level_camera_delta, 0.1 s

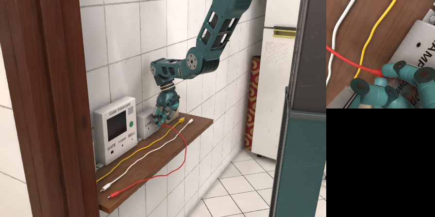R -9 562 1273, -23 96 14, -81 -27 52, 19, tips 0 30 105, 10 5 149, -12 7 149. Base. Camera 611, 0 36 93, 100 1 0

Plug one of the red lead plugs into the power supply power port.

R492499505501500501496t500500500i482489487m519489487 B500500500
